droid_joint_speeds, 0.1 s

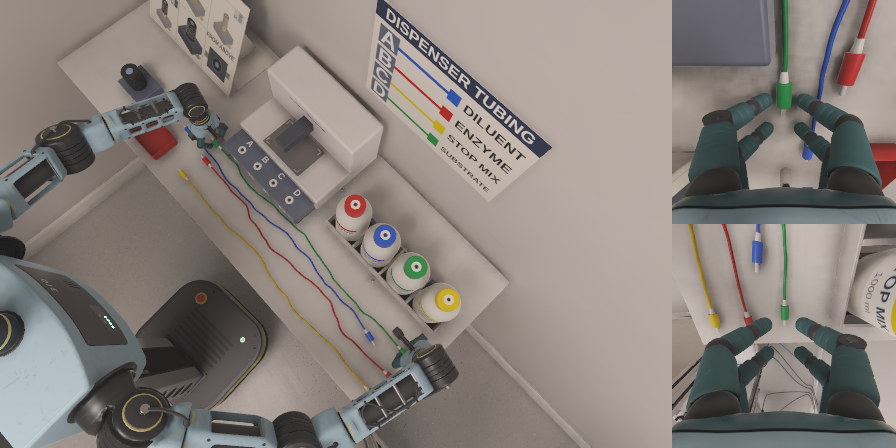R joints 42 56 -29 53 63 -89 -10, 487 -553 112, 1 6 -100, 99 -10 0, 23, tips 19 -20 131, 19 20 131, -19 20 131, -19 -20 131. L joints 55 28 -62 49 57 -78 12, 576 294 18, 0 6 -100, -100 9 1, 24, tips 19 20 131, 19 -20 131, -19 -20 131, -19 20 131. Torso joints 769. Base. Camera 393 -377 1197, 19 17 -97, 67 -74 1

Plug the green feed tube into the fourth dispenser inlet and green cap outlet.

[0.03, -0.02, -0.01, -0.04, -0.02, 0.00, -0.01, 0.79, 0.000, 0.000, 0.000, 0.000, 0.000, 0.000, 0.000, 0.000, 0.000, 0.000, 0.000, 0.000, 0.02, -0.06, 0.00, -0.13, 0.00, 0.03, -0.05, 0.78, 0.000, 0.000, 0.000, 0.000, 0.000, 0.000, 0.000, 0.000, 0.000, 0.000, 0.000, 0.000, 0.000, 0.000, 0.000, 0.00]
